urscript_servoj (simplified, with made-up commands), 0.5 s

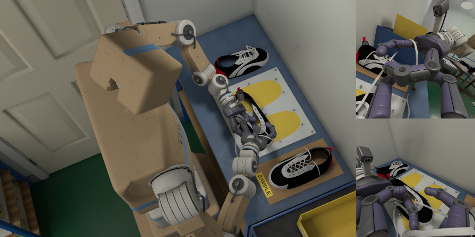R joints 8 23 -43 108 -14 -26 123, 407 -17 176, 61 69 -38, 71 -69 -12, 34, tips 0 -26 130, 0 25 131. L joints 57 17 -132 72 46 23 -173, 347 -51 167, 10 -99 -6, -88 -12 45, 20, tips 0 19 146, 0 -18 147. Torso joints 621. Base. Camera 51 -580 1660, 5 43 -90, 92 -37 -12
right: servoj([0.1388, 0.4072, -0.7501, 1.8888, -0.2434, -0.4510, 2.1462])
right: rq_move(186)
right: set_thumb([0.000, -0.026, 0.130])
right: set_index([0.000, 0.025, 0.131])
left: servoj([0.9971, 0.2985, -2.2962, 1.2560, 0.7972, 0.4100, -3.0203])
left: rq_move(214)
left: set_thumb([0.000, 0.019, 0.146])
left: set_index([0.000, -0.018, 0.147])
set_torso([0.621])
set_base([0.000, 0.000, 0.0000])

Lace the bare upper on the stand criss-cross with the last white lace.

right: servoj([0.1388, 0.4072, -0.7503, 1.8891, -0.2428, -0.4515, 2.1449])
right: rq_move(187)
right: set_index([0.000, 0.025, 0.130])
left: servoj([0.9952, 0.2972, -2.2950, 1.2521, 0.7972, 0.4118, -3.0191])
left: rq_move(255)
left: set_thumb([0.000, 0.007, 0.146])
left: set_index([0.000, -0.007, 0.147])
set_base([0.000, 0.000, -0.0001])
